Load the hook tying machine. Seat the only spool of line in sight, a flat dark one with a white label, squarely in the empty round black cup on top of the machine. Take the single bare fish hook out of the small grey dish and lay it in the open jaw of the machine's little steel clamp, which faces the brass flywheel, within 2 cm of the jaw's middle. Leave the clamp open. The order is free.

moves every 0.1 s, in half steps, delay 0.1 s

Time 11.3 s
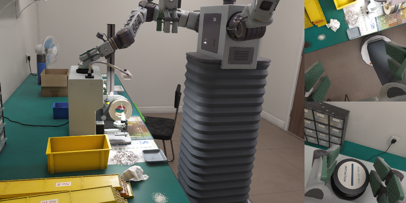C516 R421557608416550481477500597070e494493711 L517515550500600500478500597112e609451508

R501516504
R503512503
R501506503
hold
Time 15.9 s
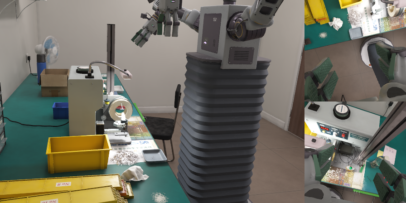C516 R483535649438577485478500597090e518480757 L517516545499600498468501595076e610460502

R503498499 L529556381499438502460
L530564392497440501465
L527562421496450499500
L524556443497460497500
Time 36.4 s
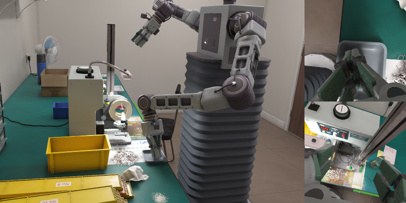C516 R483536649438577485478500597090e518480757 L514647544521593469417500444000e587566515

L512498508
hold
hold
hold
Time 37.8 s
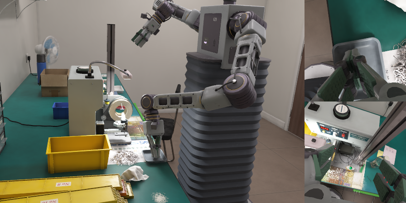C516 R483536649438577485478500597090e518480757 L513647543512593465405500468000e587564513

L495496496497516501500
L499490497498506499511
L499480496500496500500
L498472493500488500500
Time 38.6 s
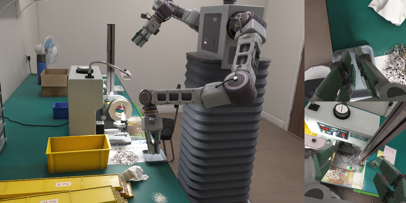C516 R484535649438577485478500597090e518480757 L510640540513593465407500464011e587561511

hold
hold
L497500503500508500500
L492504504500516500500
L489510507500522500500
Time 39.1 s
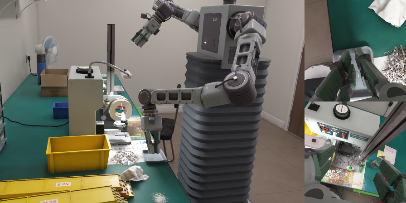C516 R484535649438577485478500597090e518480757 L510640540513593465406500466011e586561511

L489512507500522500500
L494514506500516500500
L499516504
L501516503
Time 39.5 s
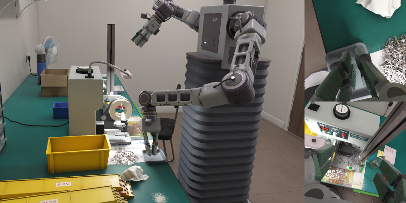C516 R483535649438577485478500597090e518480757 L508643541508593463402501479011e585561512

L502512501
L502506501
L502504501
hold
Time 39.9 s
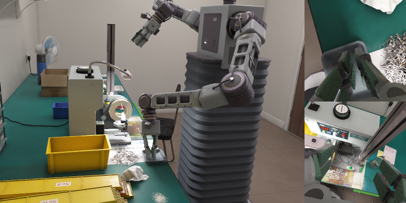C516 R484535649438577485478500597090e518480757 L507646542508593463402500480011e585562513

hold
hold
L504500501
L506500500
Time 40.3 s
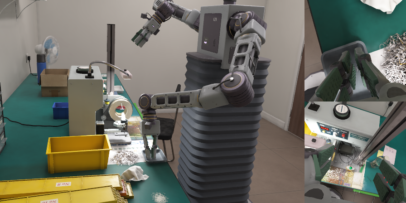C516 R484535649438577485478500597090e518480757 L507646542508593463402500480011e585562513

L510500501
L510500501
L510500501
hold
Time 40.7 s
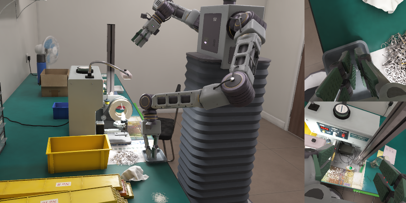C516 R483536649438577485478500597090e518480757 L508646542508593463402500480011e585562512

L504500501
hold
L504500501500502500500
hold
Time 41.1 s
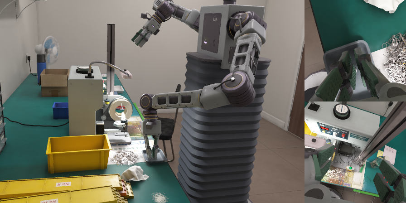C516 R484535649438577485478500597090e518480757 L509646542508593463402500480011e585562512

hold
L508500502e503508505
L516500503500500500489
L523502505
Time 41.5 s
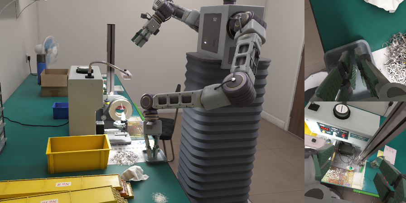C516 R483536649438577485478500597090e518481757 L509647542507593463402500481011e586562512

L528502505
L522500503
L516502501
hold
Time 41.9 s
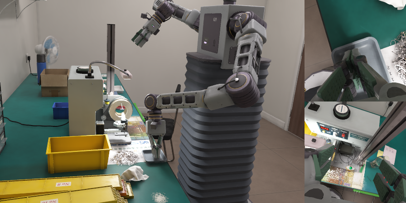C516 R484535649438577485478500597090e518481757 L513647543507593463402500481000e589562511

hold
hold
L504498499
L504494499
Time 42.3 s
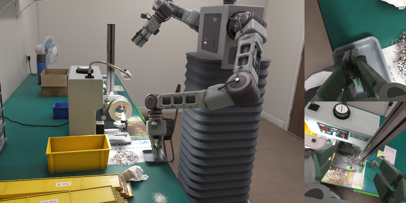C516 R483536649438577485478500597090e518481757 L514647543507593463402500481000e589562511

L504490501
L502486501
L500484500
L500484500
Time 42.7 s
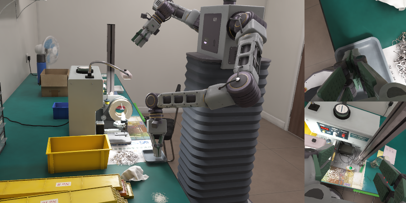C516 R484535649438577485478500597090e518481757 L514645543507593463402500481000e590562510

hold
hold
hold
L502490501
L501480503500498500500
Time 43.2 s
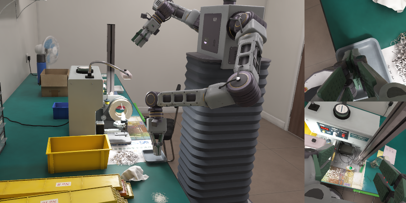C516 R484535649438577485478500597090e518481757 L514644543507593463402500481000e590561510

L500468506502492501500
L500460515506484502500
L497454530513466506500
L496450545522448511500
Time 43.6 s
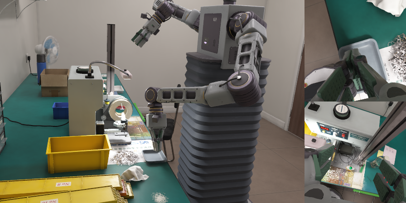C516 R484535649438577485478500597090e518481757 L514638544508594466403499475000e590560509

L493452561527434515500
L493458569527424519500
L491462575526422523500e526530519
L493464575523424526500
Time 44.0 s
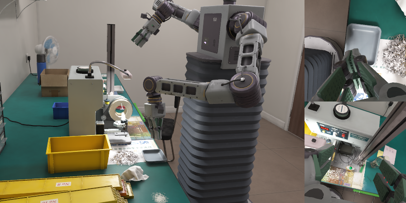C516 R483536649438577485478500597090e518481757 L512628556508599487425498433000e592562510

L490468577518428529500
L489472574511430531500
L487474574507430530500
L484476577505432531500
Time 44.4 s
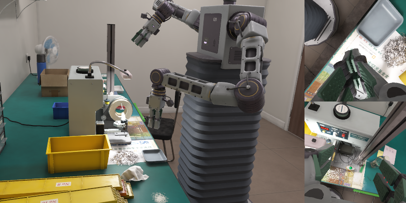C516 R484535649438577485478500597090e518481757 L510622573489599501472498404000e598569515

L483480572501436530500
L485488554498452525500
L483492539496466518500e477520533
L485494533498472514500e447490502
